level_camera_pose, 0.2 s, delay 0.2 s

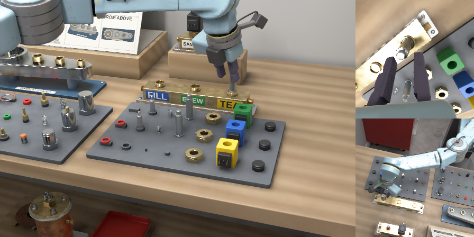R 106 405 910, 23 95 22, 71 -1 -70, 27. Camera 496, -1 49 87, 100 3 0
R526601477523595522571499430027

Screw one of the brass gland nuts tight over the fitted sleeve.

R519604459523595521570499428042
